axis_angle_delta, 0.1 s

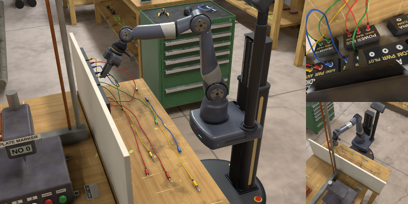R 597 -126 207, 57 1 -82, -1 100 1, 11. Base. Camera 890 1478 1051, -27 -80 -53, -94 33 -3

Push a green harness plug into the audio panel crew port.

position: 0.2 -0.1 0.0; rotation: -0.35 -0.50 -0.79 0.3; gripper: 0.0
base: 0.0 0.0 0.0
